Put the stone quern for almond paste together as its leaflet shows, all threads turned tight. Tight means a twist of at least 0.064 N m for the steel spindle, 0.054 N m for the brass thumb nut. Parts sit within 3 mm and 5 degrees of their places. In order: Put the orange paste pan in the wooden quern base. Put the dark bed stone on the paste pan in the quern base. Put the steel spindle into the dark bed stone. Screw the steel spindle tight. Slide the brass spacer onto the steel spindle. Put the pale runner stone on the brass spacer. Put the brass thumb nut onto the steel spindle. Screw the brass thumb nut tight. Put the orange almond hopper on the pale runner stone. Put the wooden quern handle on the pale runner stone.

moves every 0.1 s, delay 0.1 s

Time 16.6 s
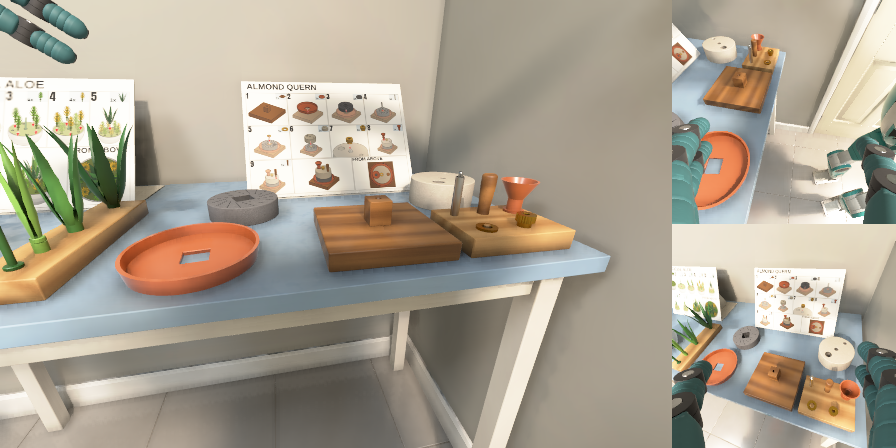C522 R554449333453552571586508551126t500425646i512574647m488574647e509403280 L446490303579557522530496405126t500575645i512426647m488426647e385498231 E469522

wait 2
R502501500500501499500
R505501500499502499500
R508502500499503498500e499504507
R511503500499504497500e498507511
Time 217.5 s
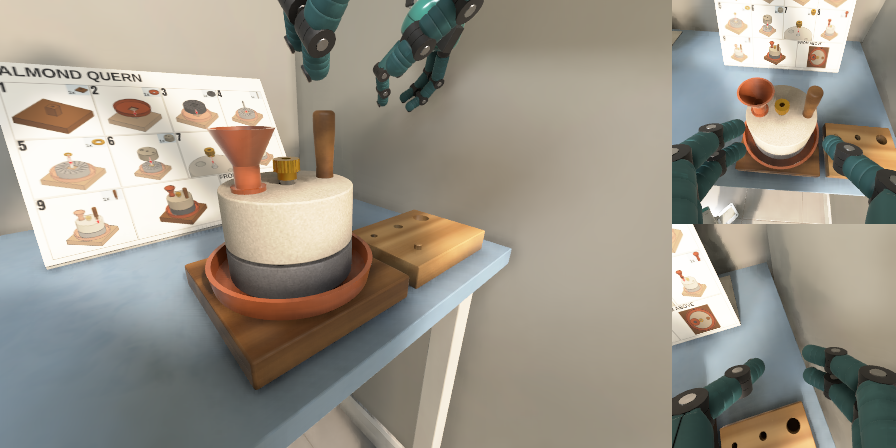C522 R524500384474579556591500542034t500474646i512524646m488525647e578457288 L502495308451568554575501566070t500544646i512457647m488458647e465420288 E508522

hold
hold
hold
hold
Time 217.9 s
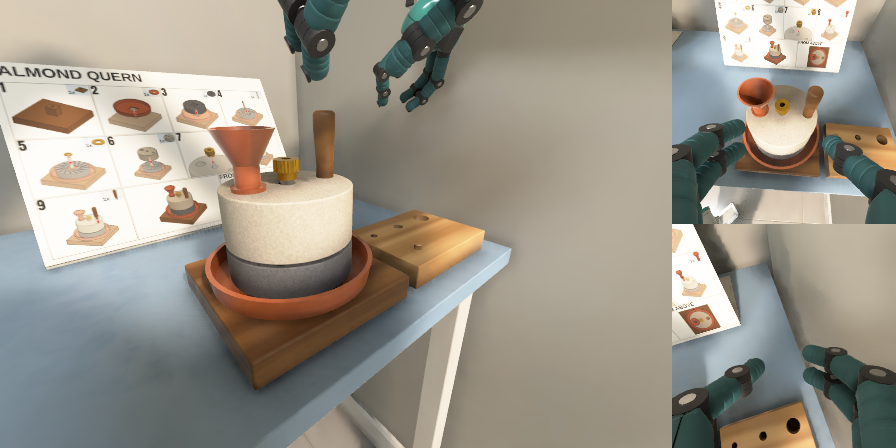C522 R524500384474579556591500542034t500474646i512524646m488525647e578457288 L502495308451568554575501567070t500544646i512457647m488458647e465420288 E508522

hold
hold
hold
hold
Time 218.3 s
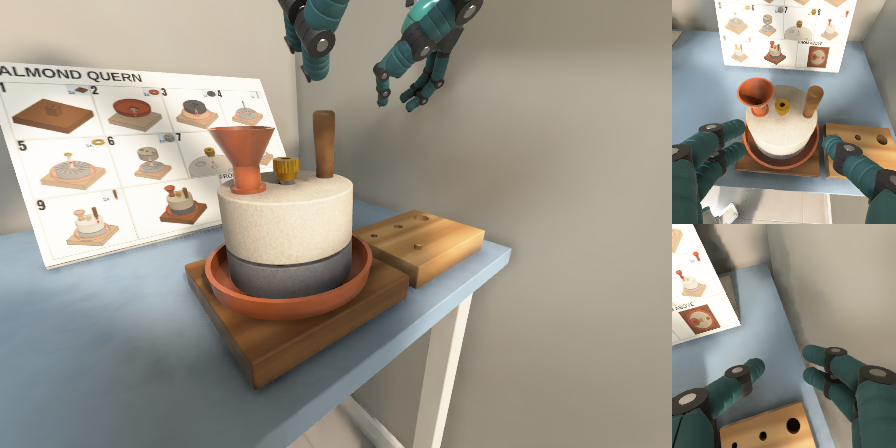C522 R524500384474579556591500542034t500474646i512524646m488525647e578457288 L502495308451568554575501567070t500544646i512457647m488457647e465420288 E508522

done
